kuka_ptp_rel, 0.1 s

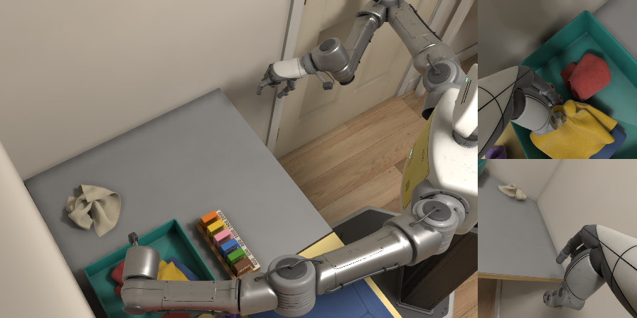R joints 50 73 -59 142 26 -65 73, 571 -184 118, 29 9 -95, 90 31 31, 34, tips 13 16 134, 16 86 135, 7 47 80, -11 43 71. L joints 84 62 -101 36 -66 77 -144, 714 494 70, -35 -40 -84, -56 -63 54, 0, tips 18 -48 132, 25 -63 135, 6 -62 135, -11 -59 131. Torso joints 577. Base. Camera 452 919 1504, 9 -52 -85, -96 -26 6

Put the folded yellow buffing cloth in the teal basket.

R: GRIP(34.3)
L: PTP_REL {A1 0.03, A2 0.04, A3 0.01, A4 -0.12, A5 0.02, A6 0.09, A7 -0.13}
L: SET_thumb({thumb_x -1.1, thumb_y 3.2, thumb_z 1.1})
